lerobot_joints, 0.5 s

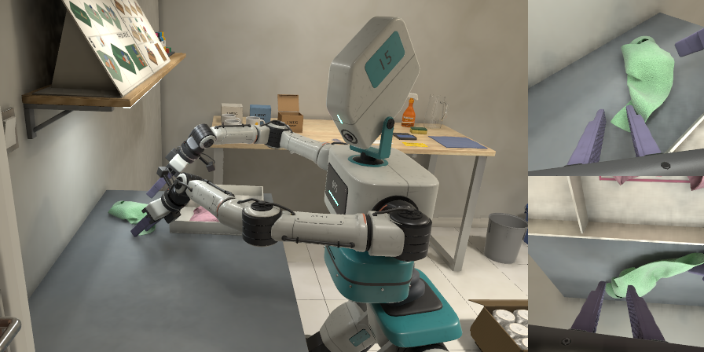R joints 98 54 -90 91 64 -69 -128, 659 -342 78, 63 -11 -77, 18 98 0, 36. L joints 88 -10 -90 49 66 -49 32, 675 -181 18, 58 -41 -71, -58 -82 0, 36. Torso joints 194. Base. Camera 451 1064 632, -10 -94 -33, -99 9 5
{"right_j1.pos": 97.6, "right_j2.pos": 53.9, "right_j3.pos": -90.3, "right_j4.pos": 91.2, "right_j5.pos": 64.2, "right_j6.pos": -69.2, "right_j7.pos": -127.9, "right_grip.pos": 28, "left_j1.pos": 87.7, "left_j2.pos": -9.6, "left_j3.pos": -89.6, "left_j4.pos": 49.0, "left_j5.pos": 65.8, "left_j6.pos": -48.6, "left_j7.pos": 31.9, "left_grip.pos": 28, "t1.pos": 193.7, "forward.pos": 0.0, "left.pos": 0.0, "turn_left.pos": 0.0}

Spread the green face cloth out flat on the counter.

{"right_j1.pos": 95.9, "right_j2.pos": 56.5, "right_j3.pos": -86.7, "right_j4.pos": 85.9, "right_j5.pos": 74.5, "right_j6.pos": -65.4, "right_j7.pos": -134.5, "right_grip.pos": 22, "left_j1.pos": 87.7, "left_j2.pos": -9.7, "left_j3.pos": -89.6, "left_j4.pos": 48.8, "left_j5.pos": 65.9, "left_j6.pos": -48.6, "left_j7.pos": 31.8, "left_grip.pos": 28, "t1.pos": 193.6, "forward.pos": 0.0, "left.pos": 0.0, "turn_left.pos": 0.0}
